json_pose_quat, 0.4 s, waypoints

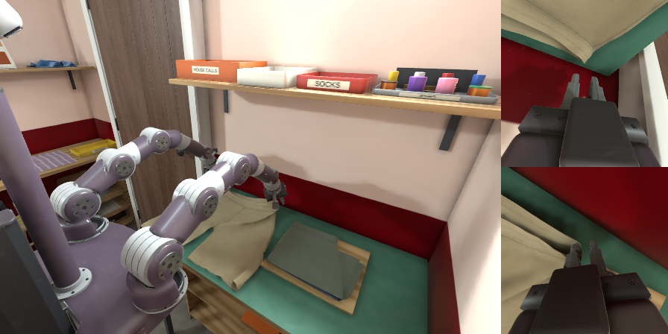R 719 -183 77, 51 0 -86, 57 -74 34, 22. L 719 177 100, 51 -1 -86, -16 98 -10, 22. Base. Camera -145 -588 717, 75 50 -43, 56 -83 1
{"right": {"position": [0.719, -0.183, 0.077], "rotation": [0.094, 0.900, 0.345, 0.248], "gripper": 0.022}, "left": {"position": [0.719, 0.177, 0.100], "rotation": [0.266, -0.089, 0.960, -0.027], "gripper": 0.022}, "base": [0.000, 0.000, 0.000]}

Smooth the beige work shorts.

{"right": {"position": [0.717, -0.174, 0.105], "rotation": [0.088, 0.905, 0.330, 0.254], "gripper": 0.034}, "left": {"position": [0.664, 0.163, 0.138], "rotation": [0.217, -0.072, 0.973, -0.023], "gripper": 0.035}}
